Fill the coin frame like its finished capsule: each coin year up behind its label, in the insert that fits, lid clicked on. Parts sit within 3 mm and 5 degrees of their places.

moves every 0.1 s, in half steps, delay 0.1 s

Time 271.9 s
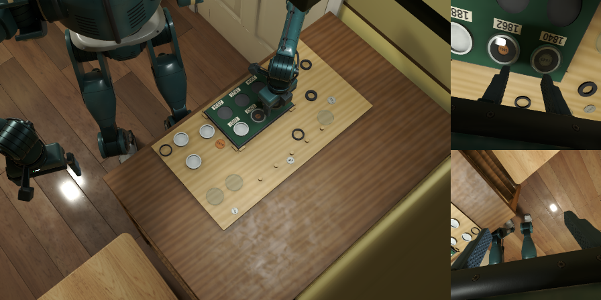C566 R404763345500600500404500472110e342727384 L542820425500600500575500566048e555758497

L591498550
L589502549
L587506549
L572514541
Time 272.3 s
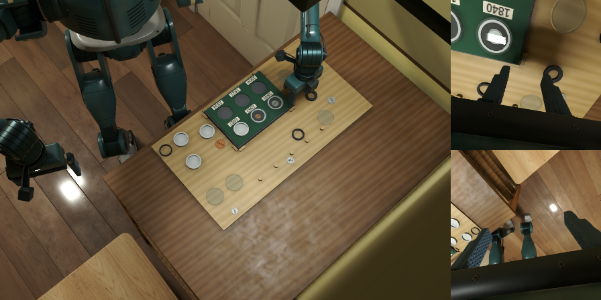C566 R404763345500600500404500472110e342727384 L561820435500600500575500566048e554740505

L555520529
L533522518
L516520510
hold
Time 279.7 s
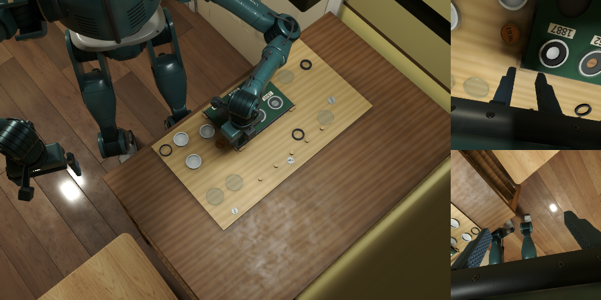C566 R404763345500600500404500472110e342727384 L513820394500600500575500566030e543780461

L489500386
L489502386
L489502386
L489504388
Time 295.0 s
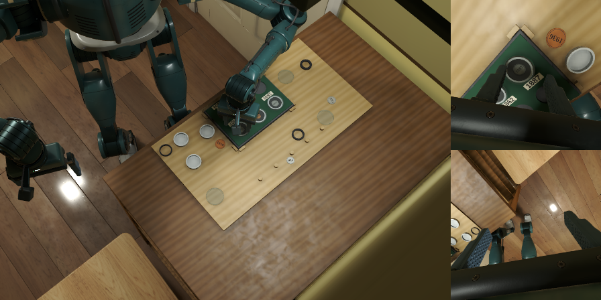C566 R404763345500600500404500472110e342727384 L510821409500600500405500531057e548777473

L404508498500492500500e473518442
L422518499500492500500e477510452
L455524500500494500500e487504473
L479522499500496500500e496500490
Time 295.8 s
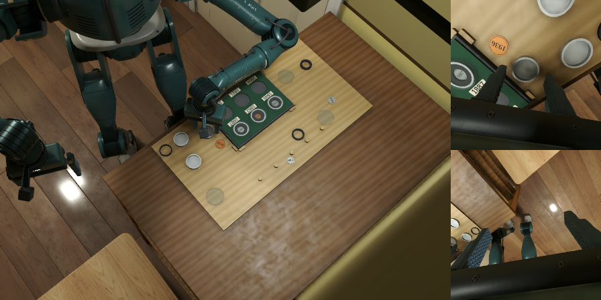C566 R404763345500600500404500472110e342727384 L489825409501600500403500524057e542781460

hold
L501514501
L501528501
L501530501
L499524501
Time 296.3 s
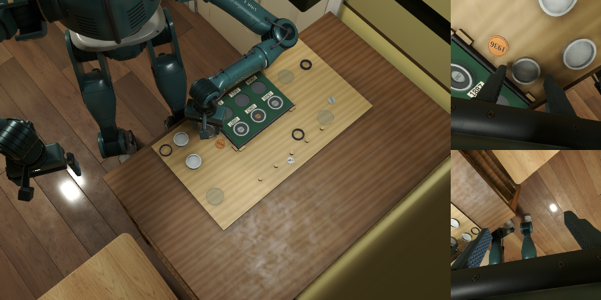C566 R404763345500600500404500472110e342727384 L489827409500600500403500524057e542782461

L499514501
L500506500
hold
L500500500500500500481
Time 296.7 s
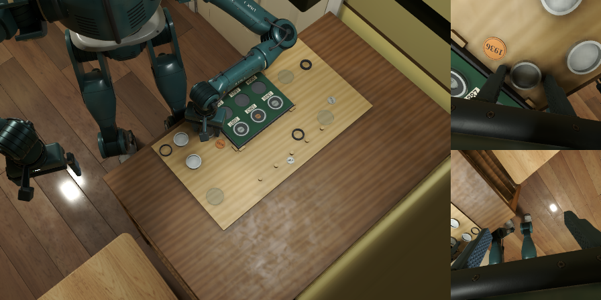C566 R404763345500600500404500472110e342727384 L489831409500600500403500525057e542783462

hold
hold
hold
hold
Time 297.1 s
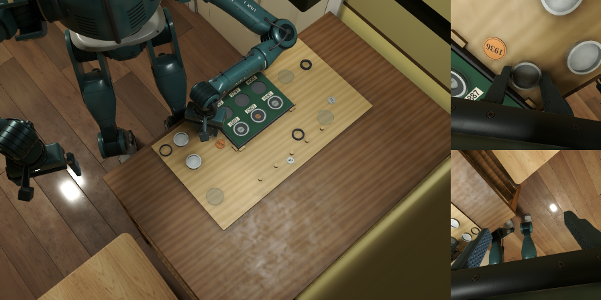C566 R404763345500600500404500472110e342727384 L489831409500600500403500525044e542783462

L501500499500500500493
L501500499500500500504
hold
L500500500
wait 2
L500490500
L501478501
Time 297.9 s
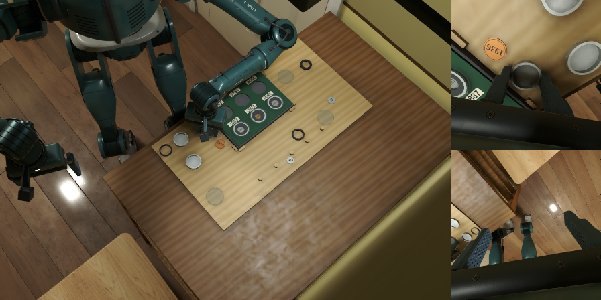C566 R404763345500600500404500472110e342727384 L489830409500600500403500525044e542783462

L506460506
L513446513
L537450534
L560466556
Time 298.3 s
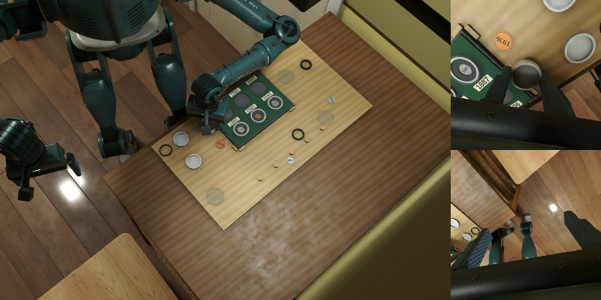C566 R404763345500600500404500472110e342727384 L491821411500600500403500525044e543780462

L577482570
L580494573
L581500574
L581500574
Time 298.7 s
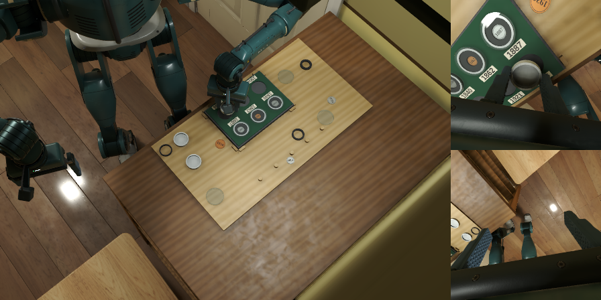C566 R404763345500600500404500472110e342727384 L507818425500600500403500525044e553768481

L580502573
L578502572
L568508562
L554512548
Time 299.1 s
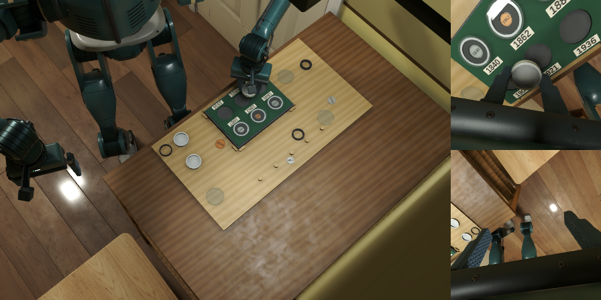C566 R404763345500600500404500472110e342727384 L523819441500600500403500524044e555745504

L536516532
L519516518
L509512506
hold
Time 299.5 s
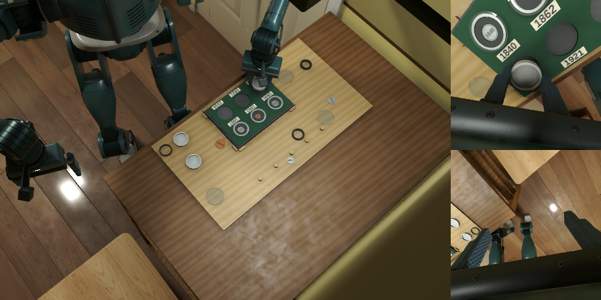C566 R404763345500600500404500472110e342727384 L529822447500600500403500524044e552734510

hold
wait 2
L497512497489500503500
L496522496479500504500
L497520500480500506500
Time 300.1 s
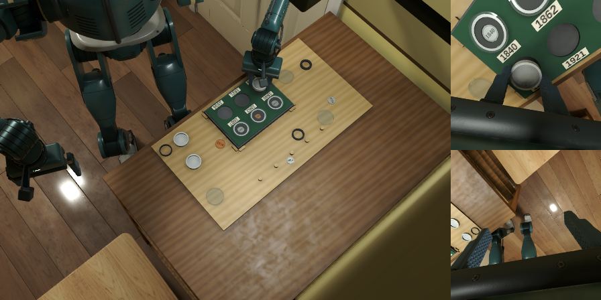C566 R404763345500600500404500472110e342727384 L529823446499600498403500524044e552734511

L501510501486500503500
L503504503
L501504504503500500500
L500506503517500497500
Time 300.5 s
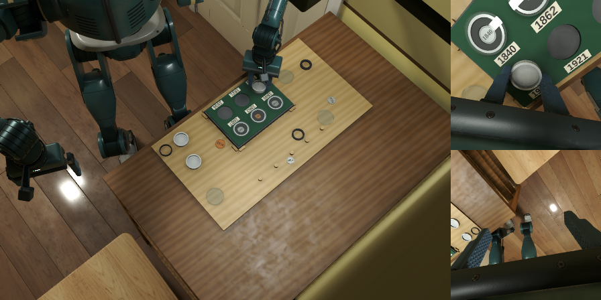C566 R404763345500600500404500472110e342727384 L529826446497599487403500524044e551729513

L499506499525500494500
L499504499518500496500
hold
L500500500501500499500
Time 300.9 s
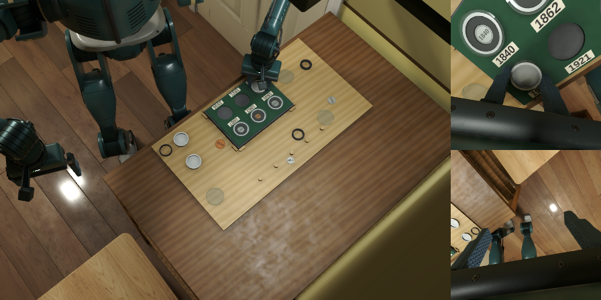C566 R404764345500600500404500472110e342727384 L529827446499600499403500524044e553737509

hold
hold
L500500500500500500510
L500500500500500500507
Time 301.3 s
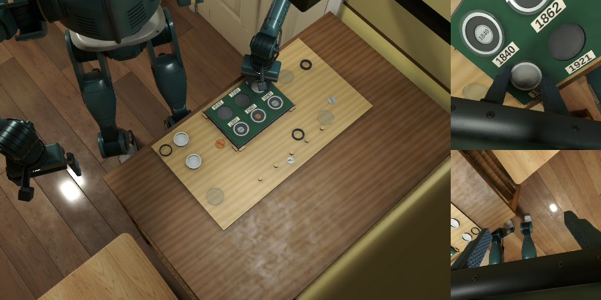C566 R404763345500600500404500472110e342727384 L529827446500600500403500524044e553737509

hold
hold
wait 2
L500492500
L503480503
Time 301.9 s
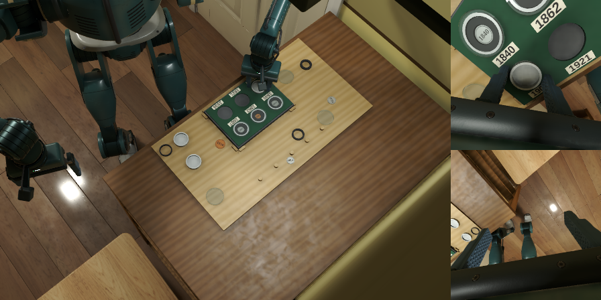C566 R404763345500600500404500472110e342727384 L529827446500600500403500524051e553737509

L516468510
L533462518500500500497
L557472534e475440540
L580486548
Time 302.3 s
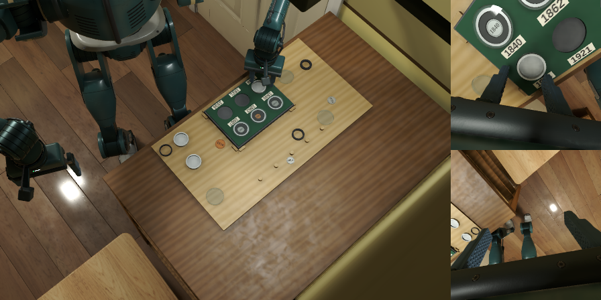C566 R404763345500600500404500472110e342727384 L532821448500600500403500524048e551731512

L592496554
L595500554
L592502555
L591504553
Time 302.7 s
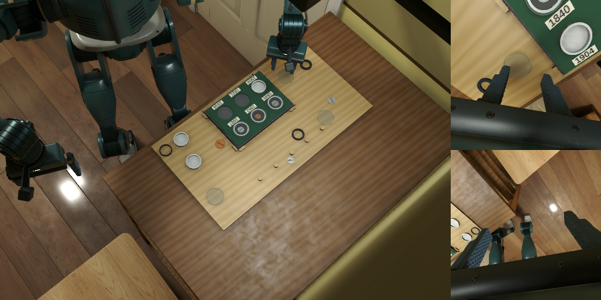C566 R404763345500600500404500472110e342727384 L550820459500600500403500524048e545719519

L578512546
L560518536
L536522521
L517520511
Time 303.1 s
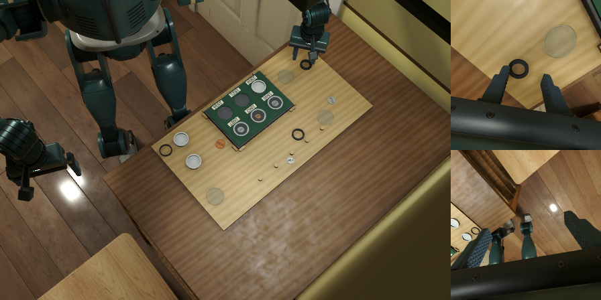C566 R404763345500600500404500472110e342727384 L566822469500600500403500524048e543718521

L504512504
L501504501
hold
hold
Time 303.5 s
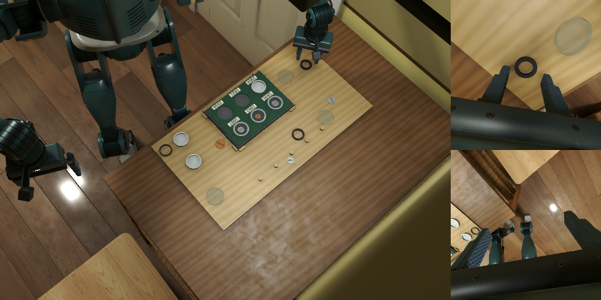C566 R404763345500600500404500472110e342727384 L569825470500600500403500524048e544719520

hold
L500516500
L500530500
L500534500
L500526500
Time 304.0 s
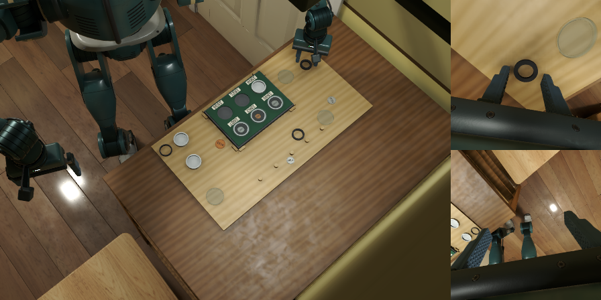C566 R404763345500600500404500472110e342727384 L569829470500600500403500524048e545721519

L500516500
L500506500
hold
hold
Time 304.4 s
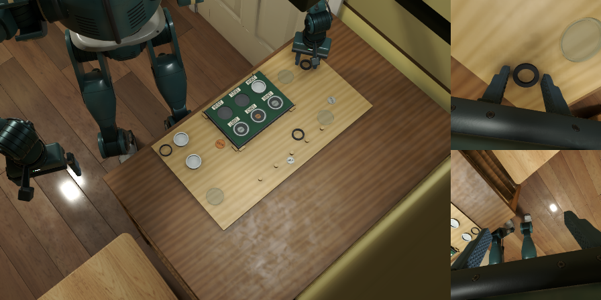C566 R404763345500600500404500472110e342727384 L569832470500600500403500524048e547723518

L500500500500500500485
hold
hold
hold
hold
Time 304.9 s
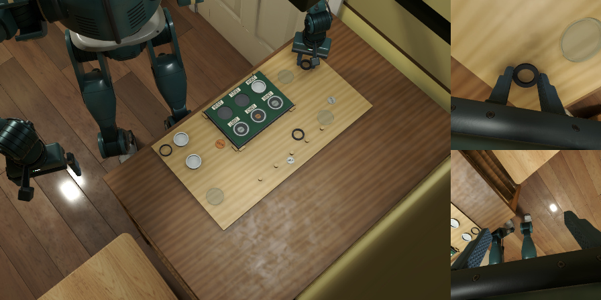C566 R404763345500600500404500472110e342727384 L569832470500600500403500524037e547723518

L500500500500500500495
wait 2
L500490500
L499476499
L491456494
L480444489
L452452472
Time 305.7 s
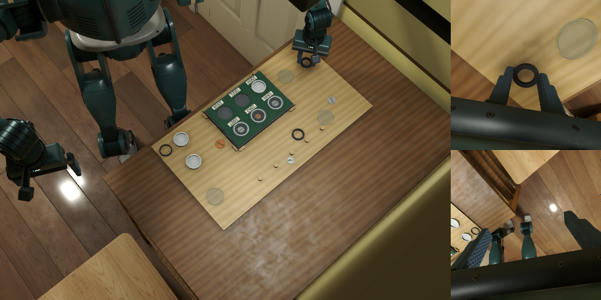C566 R404763345500600500404500472110e342727384 L568827470500600500403500524037e545720519

L423468455
L408484445e508512494
L405496443
L403502441
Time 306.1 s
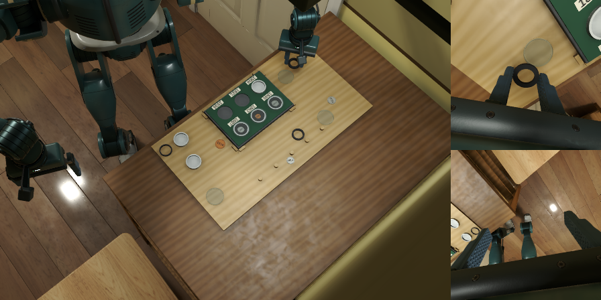C566 R404763345500600500404500472110e342727384 L554819462500600500403500524037e544718520

L406504444
L419508451
L432512461
L457516475
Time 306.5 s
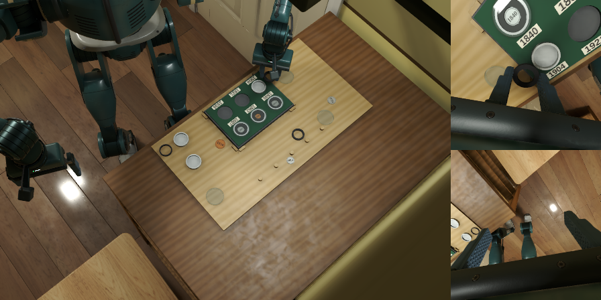C566 R404763345500600500404500472110e342727384 L535820450500600500403500524037e550728514

L477516486499500501500
L491510494
hold
hold
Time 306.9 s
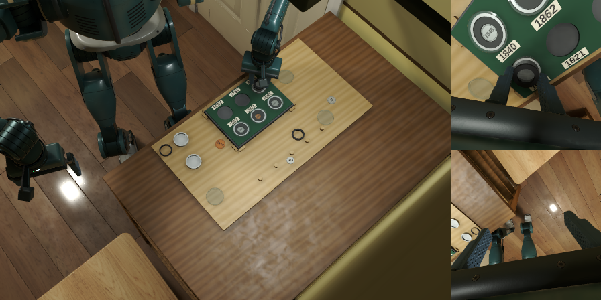C566 R404763345500600500404500472110e342727384 L529823446500600500403500524037e552735510

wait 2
L499508499489500503500
L500516497479500504500
L499516499480500506500
L500510500487500504500
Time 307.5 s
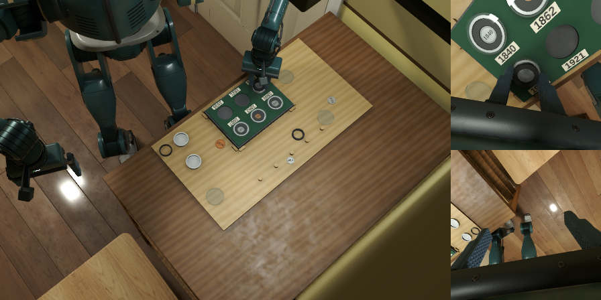C566 R404763345500600500404500472110e342727384 L529824446498600493403500524037e551732512

L501504501496500501500
L501502504503500497500
L500504503516500496500
L500504500524500493500
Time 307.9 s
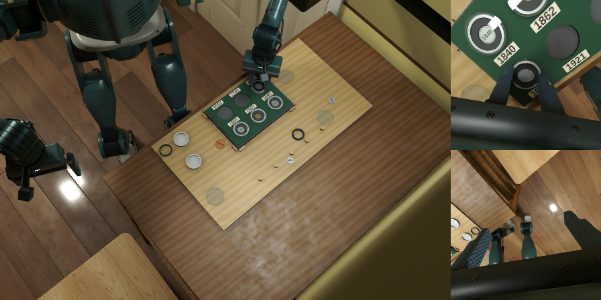C566 R404763345500600500404500472110e342727384 L529825446497599488403500524037e551730512

L500504500518500496500
L501502499
hold
L500502500501500499500
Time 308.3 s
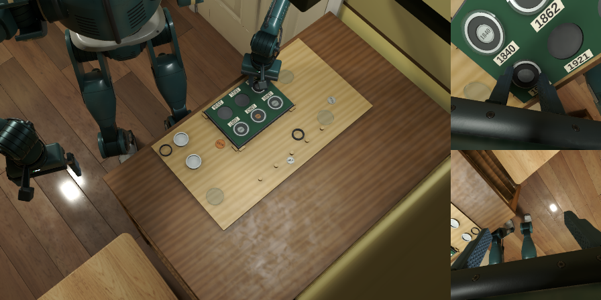C566 R404763345500600500404500472110e342727384 L529826446500600500403500524037e553736509

hold
hold
L500502500500500500510
L500502500500500500507
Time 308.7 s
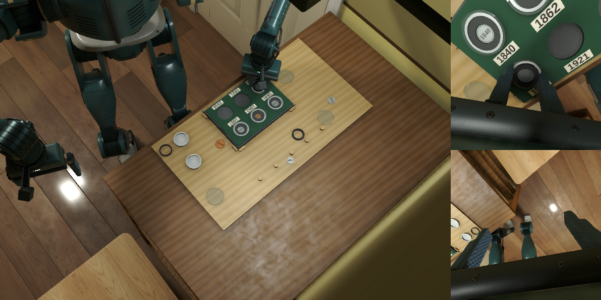C566 R404763345500600500404500472110e342727384 L529826446500600500403500524037e553737509

hold
hold
hold
hold
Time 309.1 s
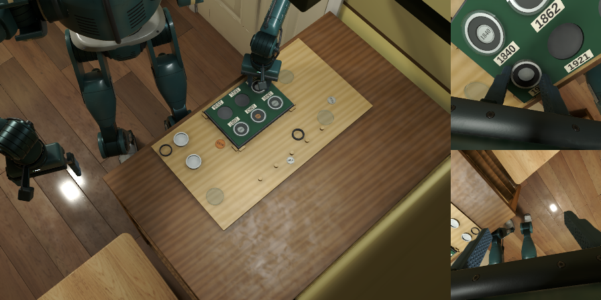C566 R404763345500600500404500472110e342727384 L529826446500600500403500524044e553737509

L500490500
L501480496
L508470474
L517470449500500500490
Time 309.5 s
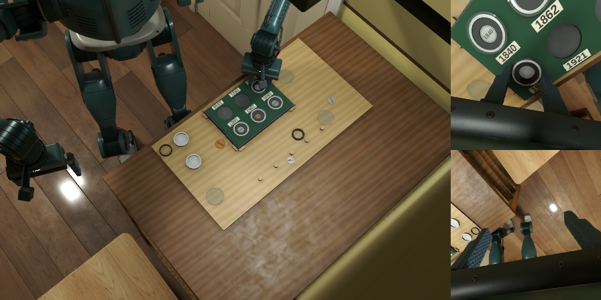C566 R404763345500600500404500472110e342727384 L529823446500600500403500524044e553736509

L529480422
L536492401
L537500394
L539502392
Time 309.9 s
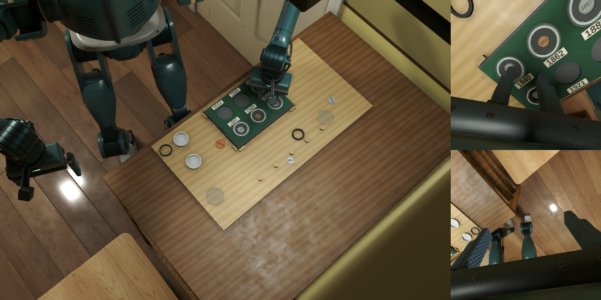C566 R404763345500600500404500472110e342727384 L536820428500600500403500524034e555748502

L539500392
L540500388e485560401
L540502391
L539504395499500499500
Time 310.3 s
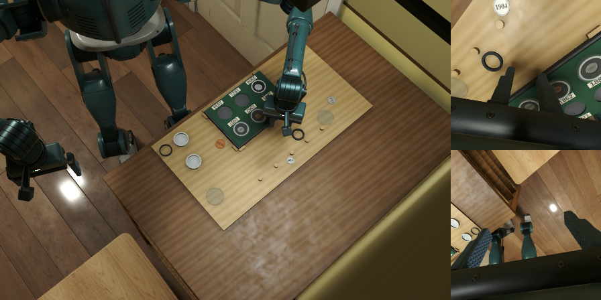C566 R404763345500600500404500472110e342727384 L544820405500600500403500525034e554765482

L533512409
L529518425
L519522452
L511520474
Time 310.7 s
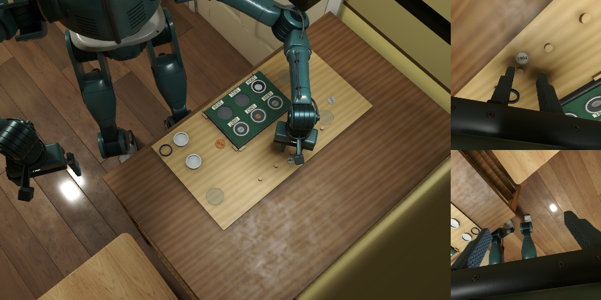C566 R404763345500600500404500472110e342727384 L551822387499600500403499525034e548771464

L506514494
L503506500
hold
hold
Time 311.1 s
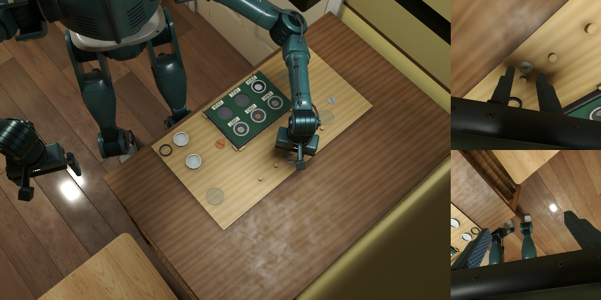C566 R404763345500600500404500472110e342727384 L552824386500600500403500525034e547772461

hold
hold
hold
L503500500
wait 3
L499516499
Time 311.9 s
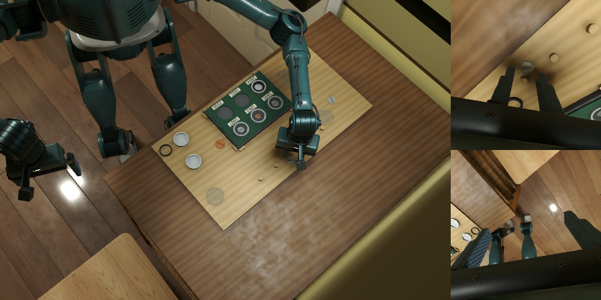C566 R404763345500600500404500472110e342727384 L552825386500600500403500524034e547772461

L499532499
L500538500
L501530499
L500518500
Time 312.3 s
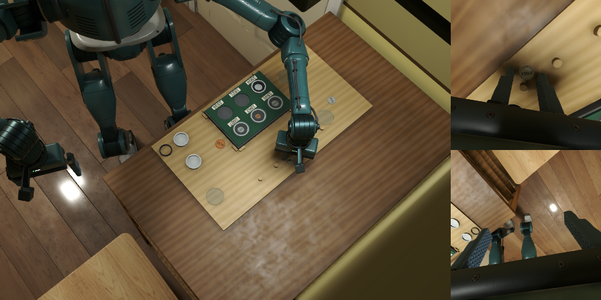C566 R404763345500600500404500472110e342727384 L552830385500600500403500524034e546774461

L499508499
hold
hold
L500502500500500500486
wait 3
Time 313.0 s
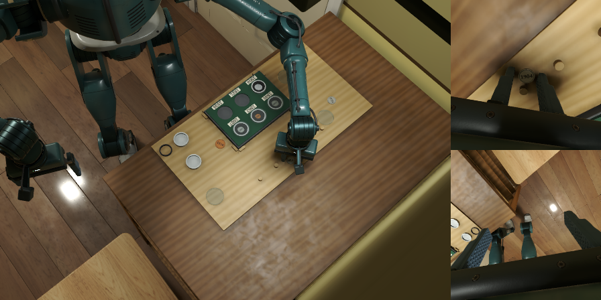C566 R404763345500600500404500472110e342727384 L552832385500600500403500524034e546775460

hold
hold
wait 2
L501492499
L501480501500498500500
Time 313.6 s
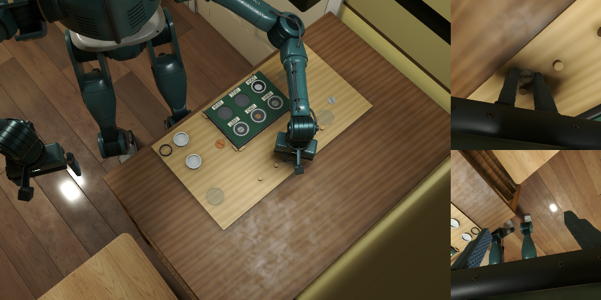C566 R404763345500600500404500472110e342727384 L552832385500600500403500524022e546775460

L497460506500494500500
L494446517500490500500
L485450544500486500500
L475462574500480500500
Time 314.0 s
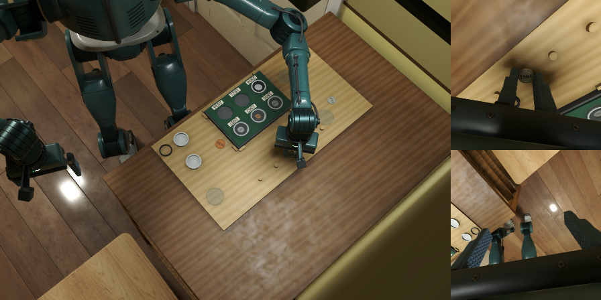C566 R404763345500600500404500472110e342727384 L551823388500600500402500519022e547772462

L467482594500478500500e530474589
L464494599500478500500e528464595
L461500602501478501500
L461500602500476503500
